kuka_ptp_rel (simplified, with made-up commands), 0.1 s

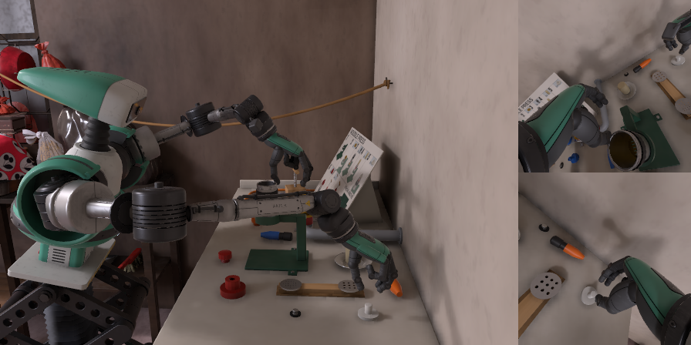R joints 115 41 -106 68 78 -52 38, 738 -274 855, 1 -1 -100, 100 -8 1, 24, tips 15 27 124, 24 66 125, 6 67 125, -10 40 66, -21 39 60. L joints 123 27 -87 93 73 -85 66, 594 19 1007, 0 -1 -100, -100 2 0, 53, tips 4 -14 122, 23 -82 125, 7 -82 125, -10 -43 57, -22 -42 52. Torso joints 144. Base. Camera 483 -1180 1368, 2 96 -27, 100 -3 -3

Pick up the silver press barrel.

R: PTP_REL {A1 0.08, A2 -0.21, A3 -0.04, A4 0.01, A5 -0.13, A6 -0.16, A7 0.21}
L: PTP_REL {A1 1.03, A2 0.20, A3 -0.68, A4 2.36, A5 0.60, A6 -0.99, A7 3.64}
L: GRIP(53.9)
SET_base({forward 0.1, left -0.3, turn_left -0.07})
